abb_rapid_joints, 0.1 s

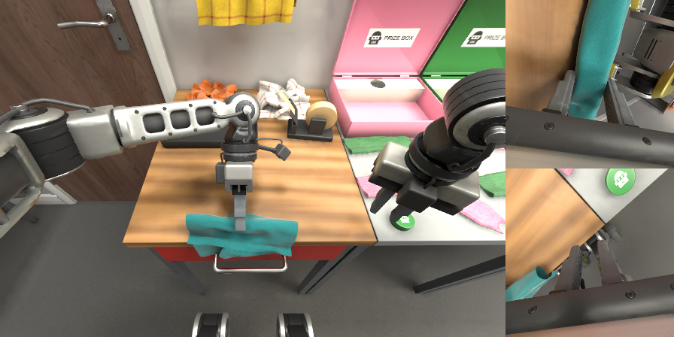R joints 60 66 -63 138 -99 98 99, 296 -229 903, 0 0 -100, -50 -86 0, 22. L joints 70 16 -89 83 -72 98 -20, 310 24 835, -65 0 -76, -76 -1 65, 38. Torso joints 383. Base. Head 0 52. Camera 115 0 1249, 62 0 -79, 0 -100 0
T_ROB_R: MoveAbsJ [59.6,66.4,-63.2,138.1,-99.0,97.7,98.5], vmax, fine, tool0;
T_ROB_R: g_MoveTo 21.7;
T_ROB_L: MoveAbsJ [69.6,15.6,-89.0,83.3,-71.6,98.3,-20.4], vmax, fine, tool0;
T_ROB_L: g_MoveTo 37.6;
Set_torso [382.8];
Set_base [0.0,0.0,0.0];
Set_head [0.0,52.0];

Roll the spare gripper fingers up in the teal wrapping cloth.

T_ROB_L: MoveAbsJ [70.7,17.2,-89.7,88.9,-75.7,95.1,-17.2], vmax, fine, tool0;
T_ROB_L: g_MoveTo 27.7;
